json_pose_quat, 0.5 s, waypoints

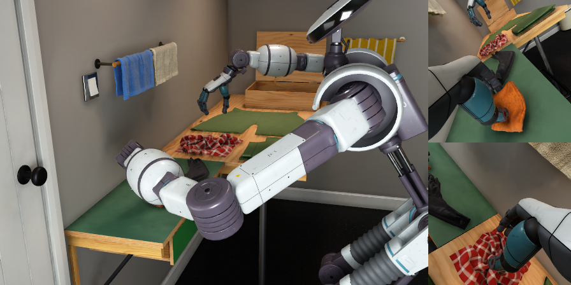R 675 -465 981, -1 0 -100, 91 42 -1, 60, tips 21 17 153, 30 98 154, 6 98 154. L 725 81 819, 2 -26 -96, -3 96 -26, 33, tips 21 -31 153, 30 -84 155, 5 -84 154. Base. Camera 110 1500 1491, 27 -91 -31, -96 -27 -2
{"right": {"position": [0.675, -0.465, 0.981], "rotation": [0.002, -0.537, -0.844, 0.004], "gripper": 0.060, "thumb": [0.021, 0.017, 0.153], "index": [0.030, 0.098, 0.154], "middle": [0.006, 0.098, 0.154]}, "left": {"position": [0.725, 0.081, 0.819], "rotation": [0.006, -0.016, 0.991, -0.133], "gripper": 0.033, "thumb": [0.021, -0.031, 0.153], "index": [0.030, -0.084, 0.155], "middle": [0.005, -0.084, 0.154]}, "base": [0.000, 0.000, 0.000]}

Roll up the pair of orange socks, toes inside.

{"right": {"index": [0.029, 0.098, 0.154]}, "left": {"position": [0.725, 0.084, 0.817], "rotation": [0.007, -0.016, 0.993, -0.119], "gripper": 0.013, "thumb": [0.021, -0.042, 0.152], "index": [0.030, -0.073, 0.154], "middle": [0.005, -0.075, 0.155]}}
